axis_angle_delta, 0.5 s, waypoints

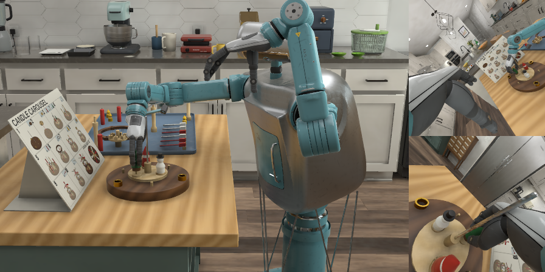R 609 14 92, 8 5 -100, 33 94 8, 15, tips 14 31 124, 24 60 125, 6 63 126. L 420 316 381, 23 -11 -97, -87 42 -26, 96, tips 15 12 123, 21 -106 124, 4 -106 125. Base. Camera 875 1480 626, -30 -91 -30, -95 31 0

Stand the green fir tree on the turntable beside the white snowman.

right position: 0.0 0.0 -1.1; rotation: -0.96 -0.26 0.13 0.1; gripper: 0.0; thumb: 0.1 1.1 -0.3; index: -0.1 -0.5 -0.1; middle: 0.0 -0.9 -0.4
left position: 0.0 0.0 0.0
base: 0.0 0.0 0.0
